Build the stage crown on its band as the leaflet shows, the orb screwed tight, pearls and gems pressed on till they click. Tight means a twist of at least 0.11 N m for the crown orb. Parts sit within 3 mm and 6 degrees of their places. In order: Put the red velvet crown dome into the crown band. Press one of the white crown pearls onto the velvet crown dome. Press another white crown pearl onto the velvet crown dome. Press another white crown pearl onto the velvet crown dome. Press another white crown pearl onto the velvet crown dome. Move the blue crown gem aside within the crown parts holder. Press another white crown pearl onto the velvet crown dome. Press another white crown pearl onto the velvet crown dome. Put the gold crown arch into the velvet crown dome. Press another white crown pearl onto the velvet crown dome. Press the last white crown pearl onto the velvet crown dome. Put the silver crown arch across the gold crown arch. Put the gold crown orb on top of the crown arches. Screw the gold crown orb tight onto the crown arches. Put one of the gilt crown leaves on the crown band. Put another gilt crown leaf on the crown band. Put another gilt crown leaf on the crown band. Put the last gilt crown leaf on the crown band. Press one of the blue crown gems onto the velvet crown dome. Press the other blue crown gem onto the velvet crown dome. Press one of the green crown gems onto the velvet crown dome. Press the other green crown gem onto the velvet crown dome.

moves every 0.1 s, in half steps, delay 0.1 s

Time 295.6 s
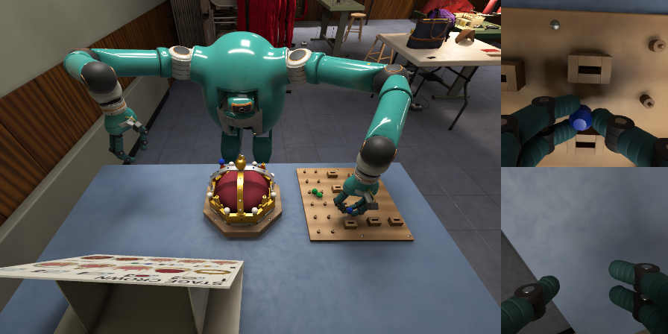C544 R411612386500600501456501410040t500471645i512528646m488528646e365564443 L574643353500600500400500501008t500513644i512488646m488487646e607572420

L424456536501500502500t500495498i500502499m500505498
L412452539
L408454543t500494498i500503499m500507497
L404456545
L406458544
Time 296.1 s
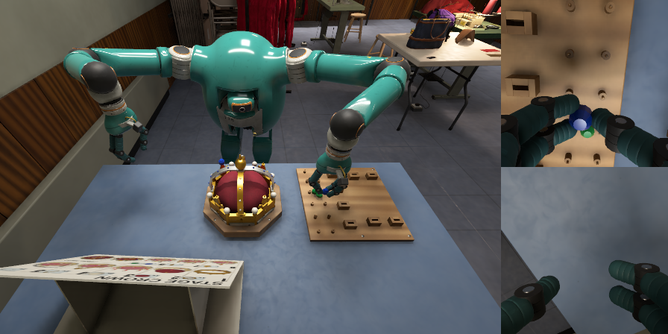C544 R411612386500600501456501410040t500471645i512528646m488528646e365564443 L553630363500600500400500501009t500513645i512488646m488487646e604567418

L405456542m500506498e464480470
L405456542e458478467
Re501500502 L406458544e452478467
L409462542
L420466537
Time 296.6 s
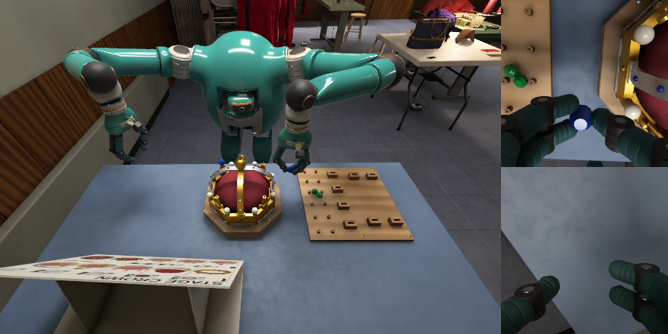C544 R411612386500600501456501410040t500471645i512528646m488528646e365564443 L527618375500600500400500501009t500514645i512487646m488487646e594562411

L431472532
L447488525
L462498518t500493497i500505498m500507497
L478506510
L491512504
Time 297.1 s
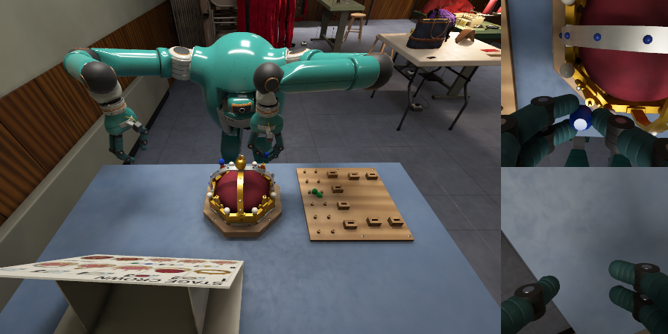C544 R411612386500600501456501410040t500471645i512528646m488528646e365564443 L511613383500600500400500501009t500514645i512487646m488487646e583560404

L498510501t500492497i500506498
Lm500507497
hold
Lm500508497
L500500500
L500504500
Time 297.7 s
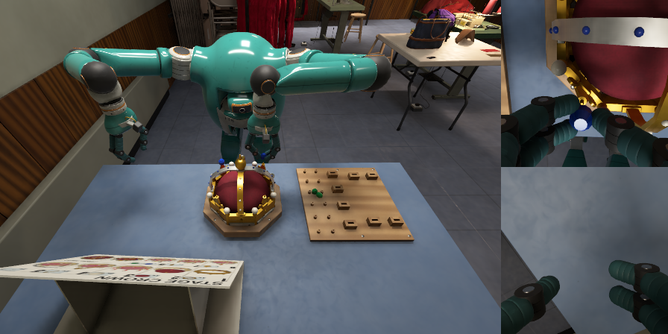C544 R411612386500600501456501410040t500471645i512528646m488528646e365564443 L509614384499600500400499501009t500513645i512488646m488487646e582560404

L500510500
L500512500
L500512500
L500512500
L500510500
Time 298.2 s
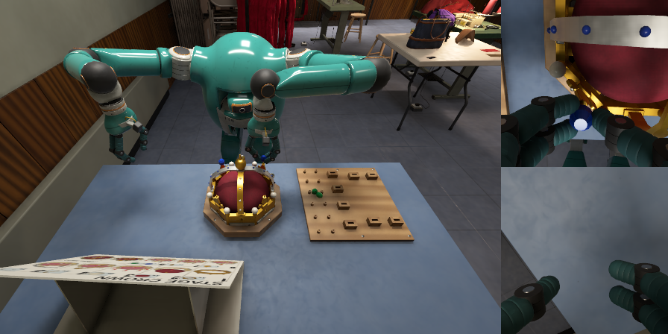C544 R411612386500600501456501410040t500471645i512528646m488528646e365564443 L509617384499600500400499501009t500513645i512488646m488487646e582561404

L500510500
L499510498
L499508498
L500506500
L501506502
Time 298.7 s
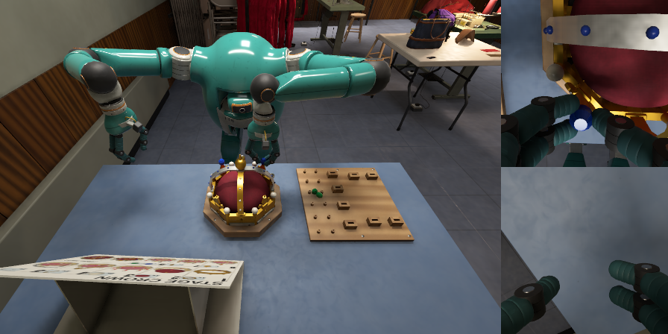C544 R411612386500600501456501410040t500471645i512528646m488528646e365564443 L509620384499600500400499501009t500513645i512488646m488487646e582563403

L500508500
L500508500
hold
L500500500
hold
hold
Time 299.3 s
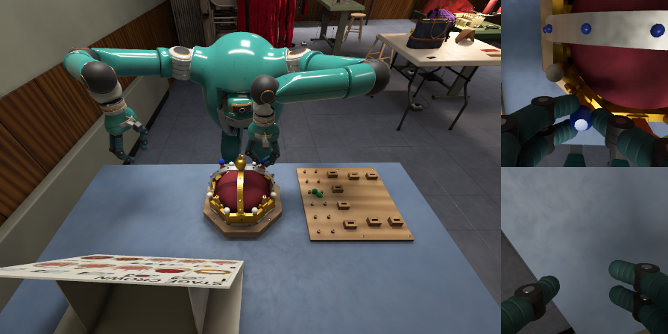C544 R411612386500600501456501410040t500471645i512528646m488528646e365564443 L509620384499600500400499501009t500514645i512488646m488488646e582563403

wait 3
Li500505498m500507498
Lt500496499i500502499m500503499
Lt500501500i500499500m500499500
Lt500502500i500498500m500498500
Lt500503500i500497500m500497500
Lt500504500i500496500m500496500
Lt500503500
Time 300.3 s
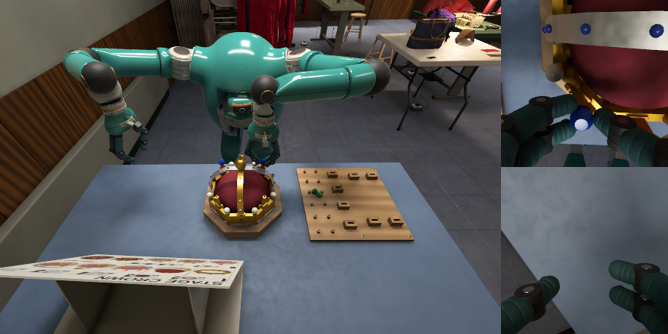C544 R411612386500600501456501410040t500471645i512528646m488528646e365564443 L509620384499600500400499501013t500516645i512486646m488486646e582563403

hold
Lt500502500i500498500m500498500
L500488500t500502500i500497500m500498500
L500472500t500502500
L508464498499492498500m500498500
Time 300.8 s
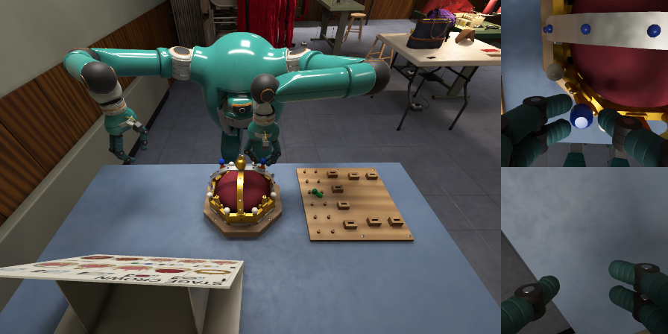C544 R411612386500600501456501410040t500471645i512528646m488528646e365564443 L509619384499600500400499501021t500520645i512482646m488481646e582563403

L518468496501484497500
L535482490503470496500
L551496487502456495500
L568512484503444492500
L575524480502436490500
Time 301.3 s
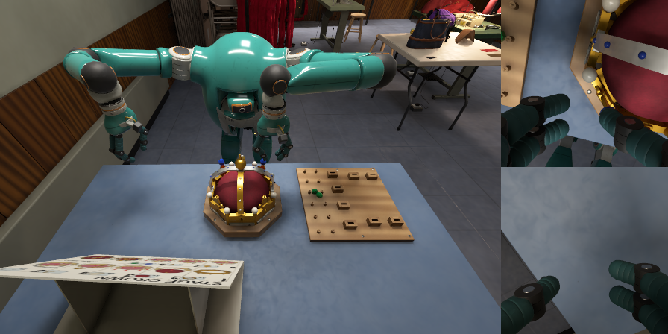C544 R411612386500600501456501410040t500471645i512528646m488528646e365564443 L518614382502600502404503474023t500521645i512480646m488480646e586560406

L578532479502432490500
L581534480501432488500e536504525
L579538481499434487500e533506524
L574542483499438487500e527506520
L565546487499446489500e523512516
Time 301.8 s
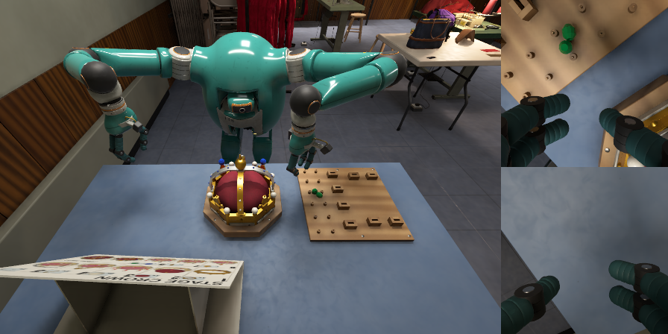C544 R411612386500600501456501410040t500471645i512528646m488528646e365564443 L540623376510599507438511422023t500521645i512480646m488480646e597562413

L552546489497458493500
L540552495497472495500
L528546498497482495500
L515538500500490496500
L507528501
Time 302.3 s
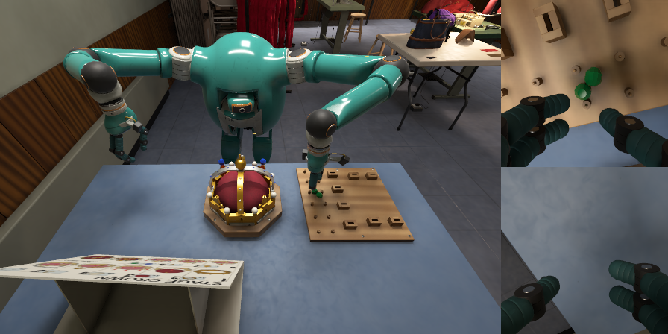C544 R411612386500600501456501410040t500471645i512528646m488528646e365564443 L552636374513599509466513407023t500521645i512480646m488480646e602566416

L501516502
L501506502498500501500
hold
hold
L503510501496498506500
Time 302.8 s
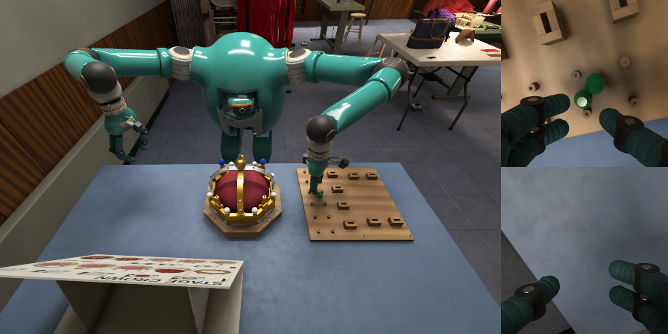C544 R411612386500600501456501410040t500471645i512528646m488528646e365564443 L552639374513599508467512406023t500521645i512480646m488480646e602567416

L504522503491494513500
L507528506488494517500
L507530506488494517500
L504530503
L500524500498500505500
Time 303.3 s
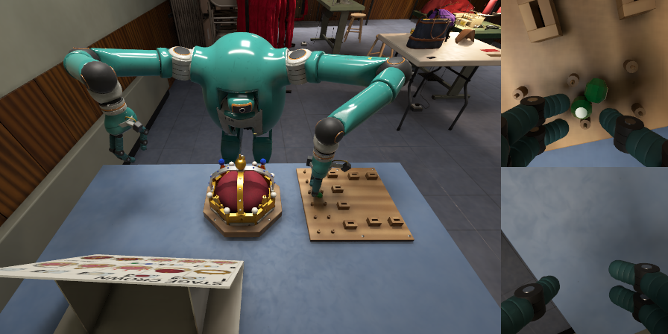C544 R411612386500600501456501410040t500471645i512528646m488528646e365564443 L553645375501600500470501404024t500521645i512480646m488480646e608569422

L500514500
L502504499500500500500
hold
L500500500t500497500i500503500m500503500
Lt500496500m500504500
Lt500496500
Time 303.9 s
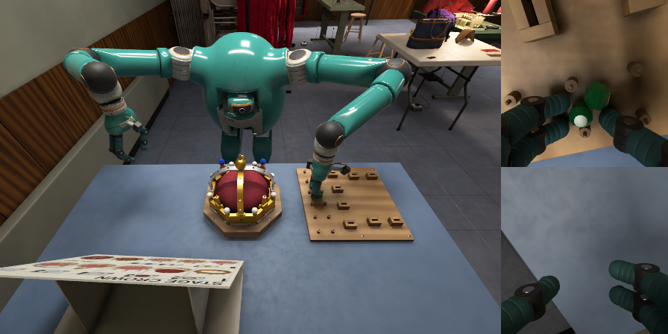C544 R411612386500600501456501410040t500471645i512528646m488528646e365564443 L553648375500600500470500405021t500520645i512481646m488481646e608570422

Lt500496500i500503500m500504500
Lt500496500i500503500m500504500
Lt500496500i500503500m500504500
Lt500496500i500504500m500504500
Lt500501500i500499500m500504500
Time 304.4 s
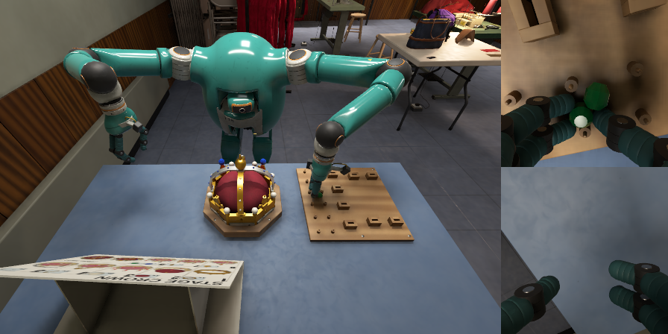C544 R411612386500600501456501410040t500471645i512528646m488528646e365564443 L553648375500600500470500405012t500515645i512484646m488487646e608570422

Lm500504500
Lt500498499i500501500m500501500
Lt500493498i500505499m500502499
Lt500491498
Lt500494498
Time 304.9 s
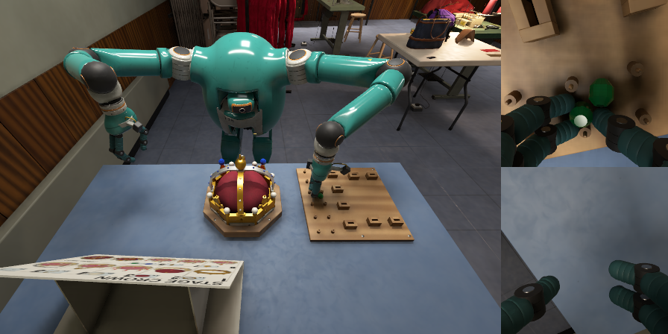C544 R411612386500600501456501410040t500471645i512528646m488528646e365564443 L553648375500600500470500405010t500514645i512484647m488489646e608570422

Lt500494498i500506498m500503498
Lt500494497i500507497m500505498
hold
Li500507498
L500498500t500493498m500504499
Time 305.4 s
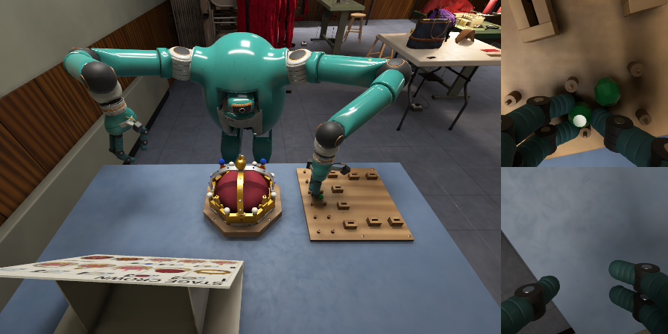C544 R411612386500600501456501410040t500471645i512528646m488528646e365564443 L553648375500600500470501405009t500513645i512484646m488489646e608570422

L500484500
L500464500
L497442499
L492426497
L481414493500502500500e490468498
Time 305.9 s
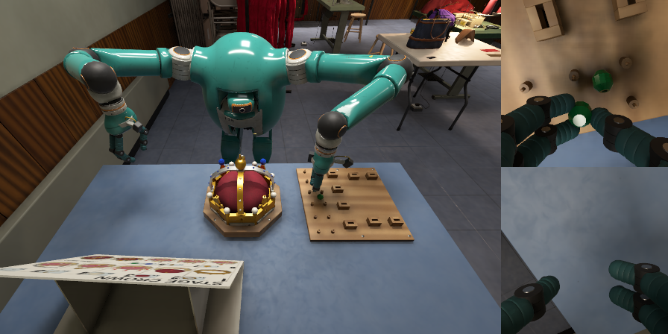C544 R411612386500600501456501410040t500471645i512528646m488528646e365564443 L553638375500600500470500405009t500512645i512484647m488489646e609568423

L469412490500504500500
L451418485500506500500
L438428480502508499500
L421438473502510499500
L409448470500512500500
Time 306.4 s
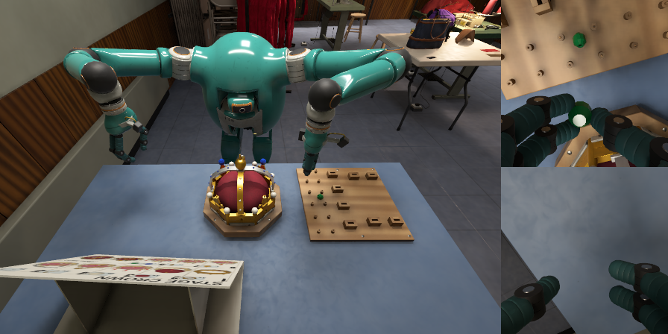C544 R411612386500600501456501410040t500471645i512528646m488528646e365564443 L541616371500600500465501406009t500512645i512484647m488489646e602561418

L399458468500514500500e416482444
L395460465500514500500
L393460464498514501500
L391462465498514501500t500493497i500508497
L391462465498514501500t500494497
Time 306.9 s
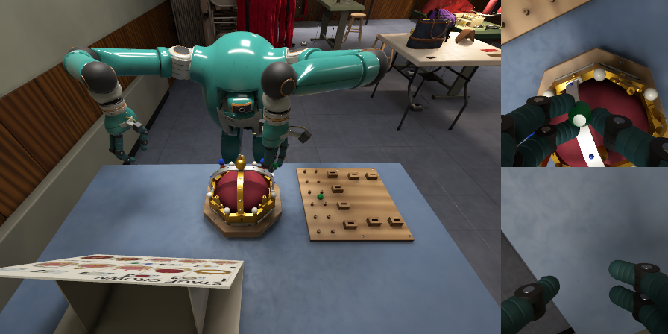C544 R411612386500600501456501410040t500471645i512528646m488528646e365564443 L513604362500600500453500412009t500512645i512484647m488489646e578557403

L394464466500514500500
L399470468500512500500t500493497i500509497m500505498
L407482471498510501500t500491497
L424504474498510501500t500490496i500510497m500506498
L437524479498508501500
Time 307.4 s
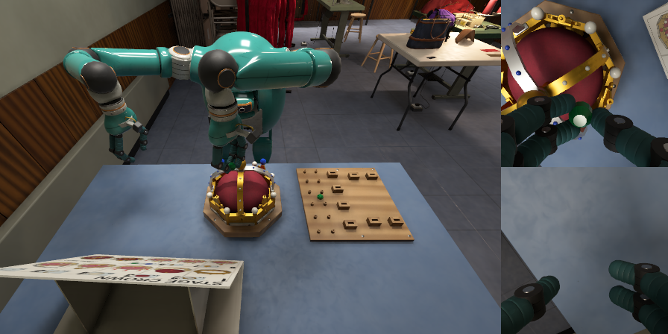C544 R411612386500600501456501410040t500471645i512528646m488528646e365564443 L485597354501600501443501418008t500513645i512485646m488489646e546554397

L453542484498506501500i500510496
L468552488498504501500t500492497i500509497m500504499
L483554492t500494498i500508497m500503499
L492552497
L497540499
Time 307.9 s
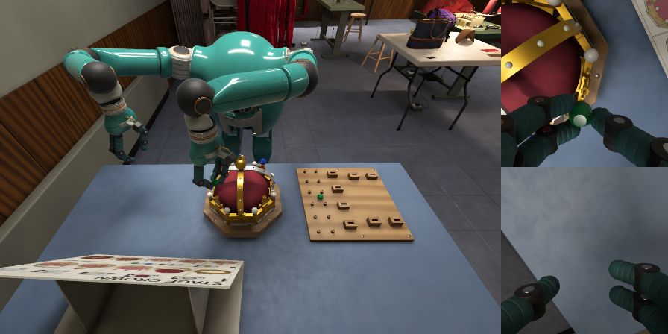C544 R411612386500600501456501410040t500471645i512528646m488528646e365564443 L476609351500600500440500420009t500513646i512485647m488489646e534560397

L499528498t500493497
L500514500
hold
hold
hold
L499502498
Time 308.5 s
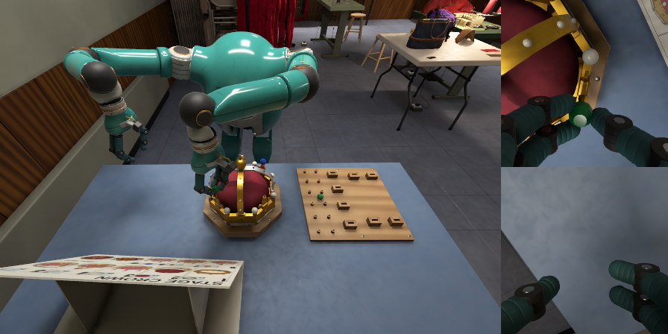C544 R411612386500600501456501410040t500471645i512528646m488528646e365564443 L475614350500600500440500420009t500513645i512485647m488489646e535564396

L499508498
L500512500
L502512499
L501510497
L499510498
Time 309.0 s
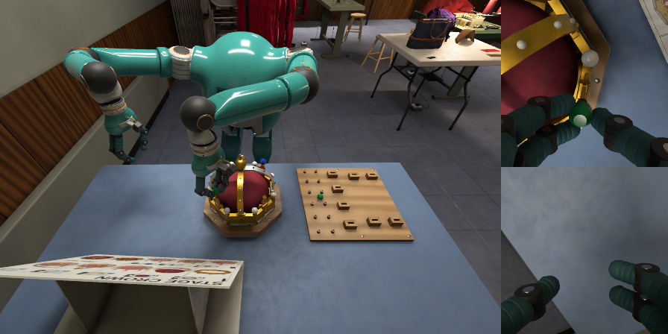C544 R411612386500600501456501410040t500471645i512528646m488528646e365564443 L475617350500600500440500420009t500513645i512485647m488489646e535565396

L500510500
L500508500
L500506500
L500506500
L500508500
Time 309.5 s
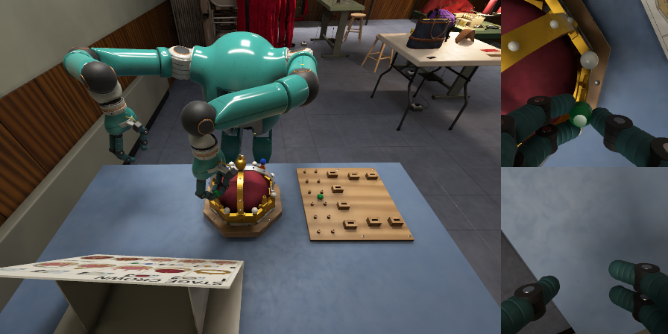C544 R411612386500600501456501410040t500471645i512528646m488528646e365564443 L475619350500600500440500420009t500513645i512485647m488489646e535566395

L500508500
L500506500
hold
Lt500492497i500509497m500504498
Lt500491496m500505498
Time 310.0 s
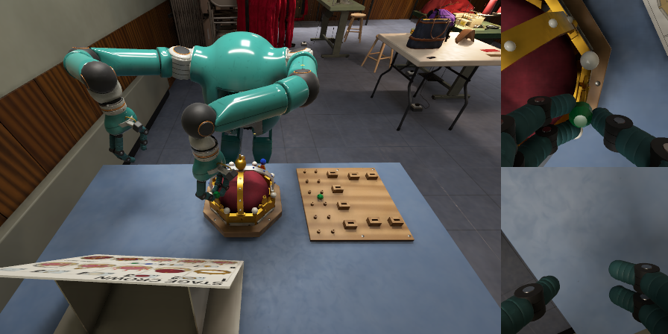C544 R411612386500600501456501410040t500471645i512528646m488528646e365564443 L475620350500600500440500420008t500513645i512485646m488490646e535566395

Lt500490496i500510496
Lt500494498i500507498m500503499
Lt500499500i500502500m500501500
Lt500501500i500499500m500499500
Lt500503500i500497500m500497500
Lt500504500i500496500m500496500
Lt500506500i500495500m500493500
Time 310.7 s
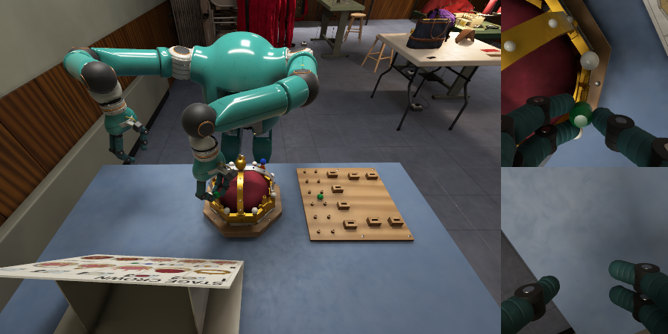C544 R411612386500600501456501410040t500471645i512528646m488528646e365564443 L475620350500600500440500420011t500515646i512484647m488489646e535567395

Lm500494500
Li500499500
L500494500t500503500i500499500m500495501
L500480500
L500460500
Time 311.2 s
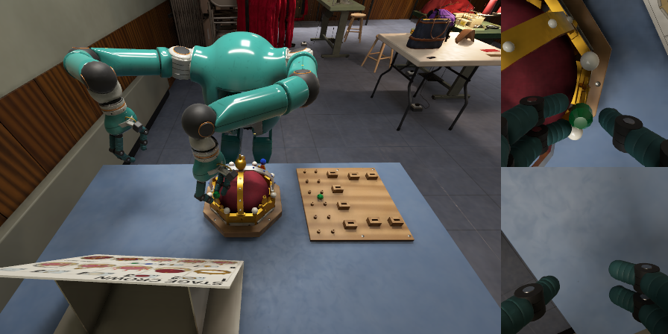C544 R411612386500600501456501410040t500471645i512528646m488528646e365564443 L475620350500600500440500420023t500521646i512479647m488482646e535567395

L501438502m500499500
L503422501
L512418503500494500500
L525426506500486500500
L540446510502476499500
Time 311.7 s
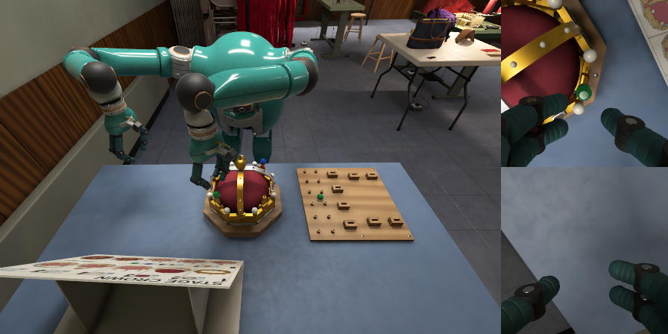C544 R411612386500600501456501410040t500471645i512528646m488528646e365564443 L476603350500600500441500419026t500522646i512479647m488479647e534558397

L553468515502468499500
L570494518500460500500e587484501
L583514521500452500500
L595532524502444499500
L603544527502440499500
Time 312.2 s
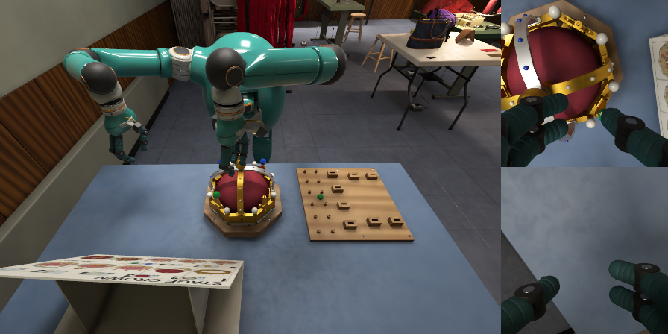C544 R411612386500600501456501410040t500471645i512528646m488528646e365564443 L493597354500600500471500404026t500522646i512479647m488479647e553553398

L606552528502438499500
L606550528502438499500
L606550528502438499500
L606550528502438499500
L603548527502438499500
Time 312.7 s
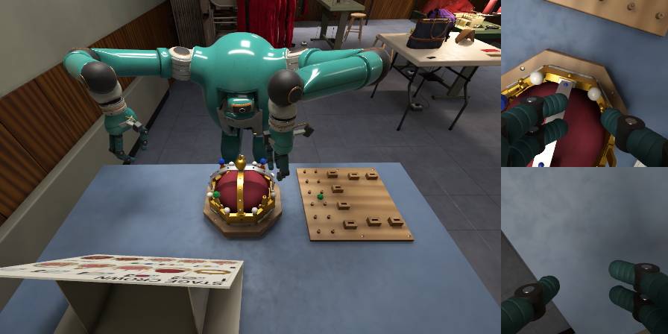C544 R411612386500600501456501410040t500471645i512528646m488528646e365564443 L521610362500600500528500404026t500522646i512479647m488479647e583557405

L603550527502438499500
L599554527500442500500e571506557
L591556524500448500500e560510553
L573558519502456499500e546516542
L555560514502466499500e531516529
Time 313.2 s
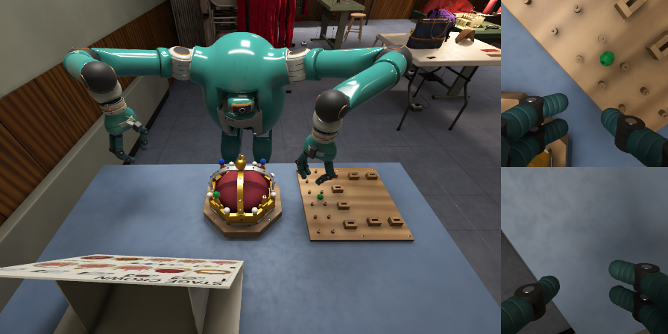C544 R411611386500600501456501410040t500471645i512528646m488528646e365564443 L549624369499600500575501433026t500522646i512479647m488479647e604560420

L536552510500478500500
L521546508500488500500
L511536504
L504524500500498500500
L500512500
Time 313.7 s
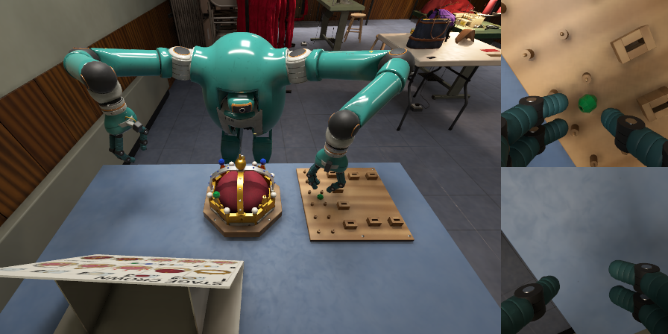C544 R411612386500600501456501410040t500471645i512528646m488528646e365564443 L558638371499600501586501449026t500522646i512479647m488479647e609564424

hold
hold
L501502497501490502500
L503504496502478504500
L505506496502468508500
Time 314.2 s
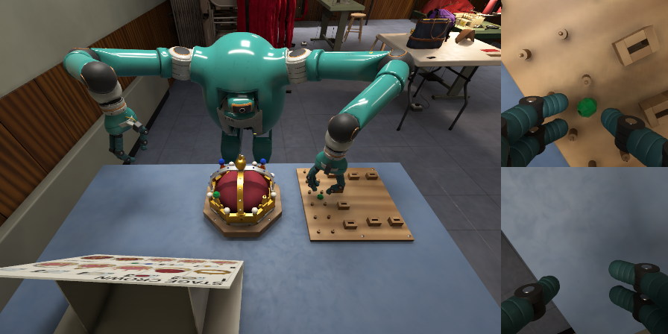C544 R411612386500600501456501410040t500471645i512528646m488528646e365564443 L558640371498600501588502452026t500522646i512479647m488479647e609565424

L504506494503460512500
L506508493505456511500
L504512494504460509500
L501516497503470507500
L499520498503482505500
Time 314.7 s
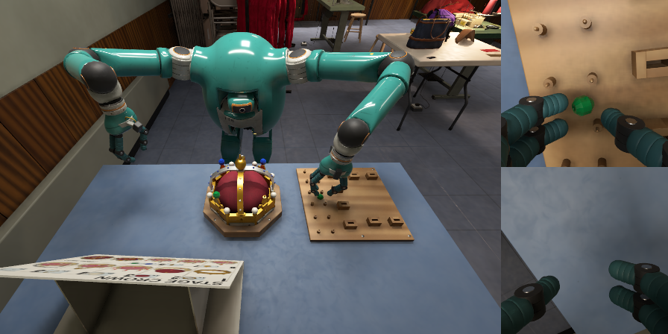C544 R411612386500600501456501410040t500471645i512528646m488528646e365564443 L559642370489599502598511486026t500522646i512479647m488479647e610566426

L499524498501492502500
L497524499t500495500i500504500m500504500
L498514501t500494500i500505500m500505500
L498504501i500505500m500505500
Lt500494500i500505500m500505500
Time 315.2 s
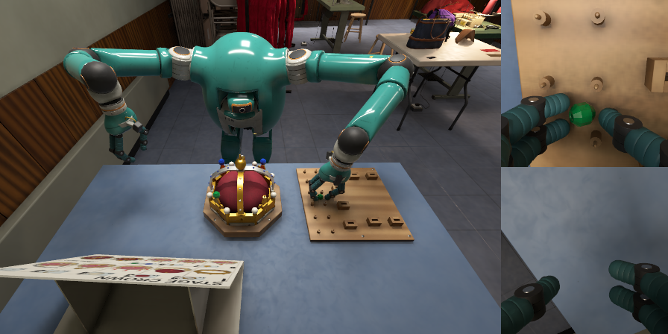C544 R411612386500600501456501410040t500471645i512528646m488528646e365564443 L558647369487599502599514494020t500519646i512481647m488482647e610568425

Lt500494500i500505500m500505500
Lt500499500i500505500m500505500
Lt500498499i500502499m500501499
Lt500494497i500504498m500503498
Lt500490496i500506497m500505497
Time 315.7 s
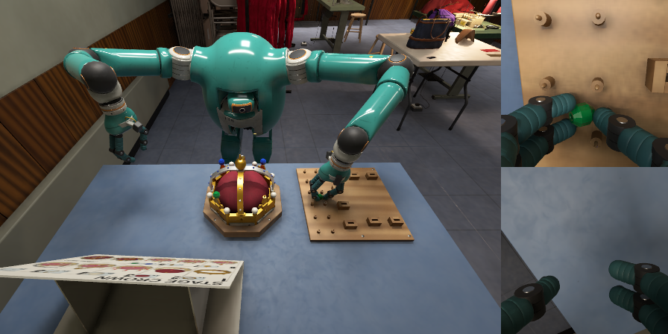C544 R411612386500600501456501410040t500471645i512528646m488528646e365564443 L558647369487599502599514494013t500516646i512485647m488486647e610568425

L500502500t500489496m500506498
hold
Lt500491496i500507497
Lm500506498
hold
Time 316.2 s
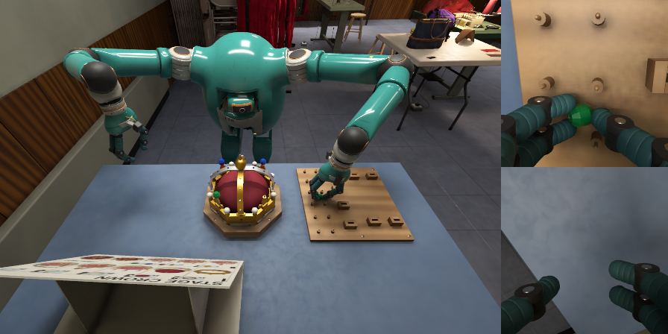C544 R411612386500600501456501410040t500471645i512528646m488528646e365564443 L558647369487599502599514494011t500514645i512485647m488486646e610568425

hold
L502484499
L506470499
L519466498497504499500
L533472495496510495500e507484514
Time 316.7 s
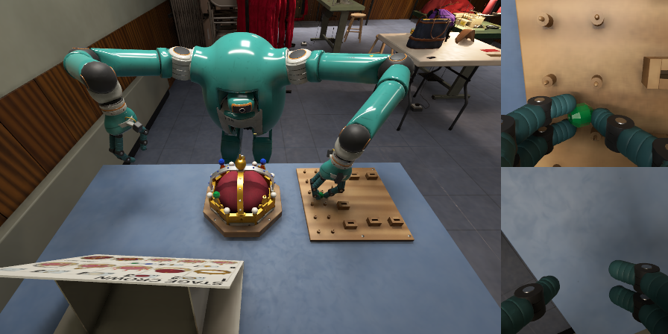C544 R411612386500600501456501410040t500471645i512528646m488528646e365564443 L559644369486599502599514494011t500514645i512485646m488486646e611567426

L554482492494518487500e508484516
L575490489492526482500
L594496489491532480500
L606498486489534476500
L609504487490536474500
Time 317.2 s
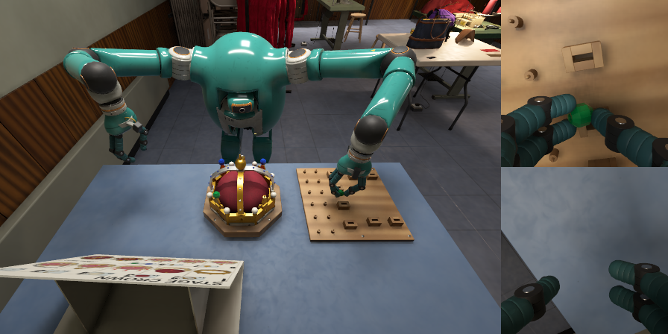C544 R411612386500600501456501410040t500471645i512528646m488528646e365564443 L576640367498600497597501474011t500514645i512485646m488486646e614564432

L604506487493536475500
L593508487493532477500
L577512490497526479500
L557518493497518484500
L538522496498512490500
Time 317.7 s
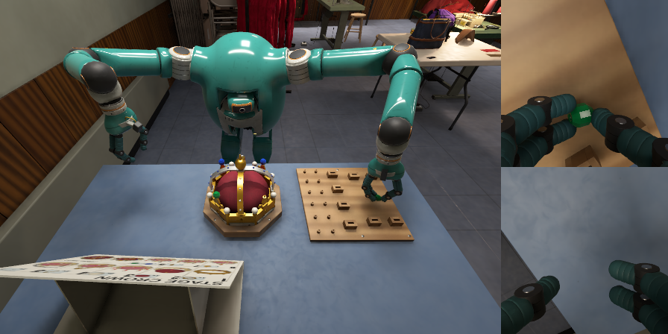C544 R411612386500600501456501410040t500471645i512528646m488528646e365564443 L603641363518598488582479447011t500514645i512485646m488486646e618565438

L519524498499506494500
L506522499
L498514501
hold
L500500500
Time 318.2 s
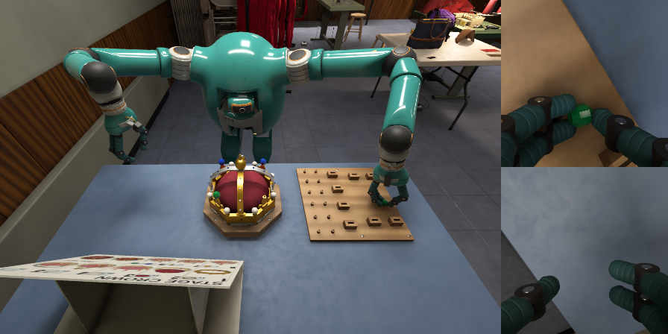C544 R411612386500600501456501410040t500471645i512528646m488528646e365564443 L608647362522597486578474443011t500514645i512485646m488486646e618566438

hold
Lt500494498i500505499m500505499
Lt500498499i500502499m500502499
Lt500501500i500499500m500499500
Lt500502500i500498500m500498500
Lt500503500i500497500m500496500
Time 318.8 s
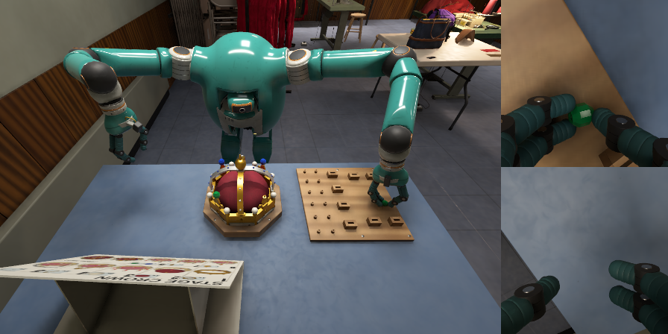C544 R411612386500600501456501410040t500471645i512528646m488528646e365564443 L608647362522597486578474443013t500515645i512484646m488486646e618566438

Lt500504500i500496500m500495500
Lt500506500i500495500m500495500
Li500497500
Lm500497500
Lm500497500
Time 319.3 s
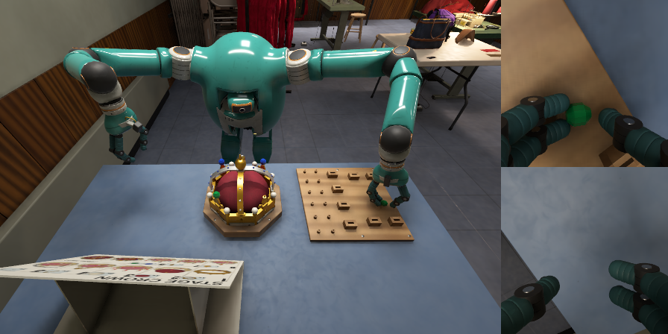C544 R411612386500600501456501410040t500471645i512528646m488528646e365564443 L608647362522597486578474443024t500521646i512480646m488481646e618566438

L500498500
L496488502
L495476503501504502500
L496480502505516502500m500500501
L498490501509530500500m500501500
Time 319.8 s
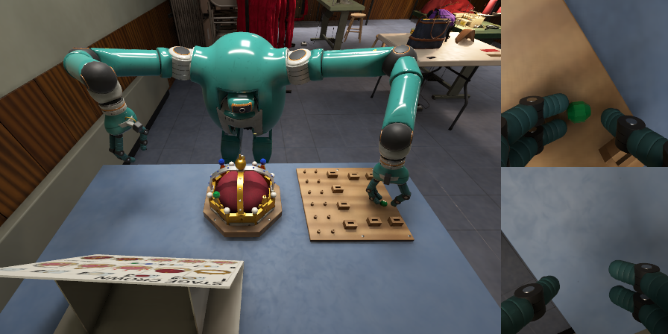C544 R411612386500600501456501410040t500471645i512528646m488528646e365564443 L607644362521597486577474442026t500522646i512479646m488478646e618565439

L501496497512542501500m500501500
L504496498515552504500e495492494
L504498498518560505500
L503498496516564506500
L504500498514566507500
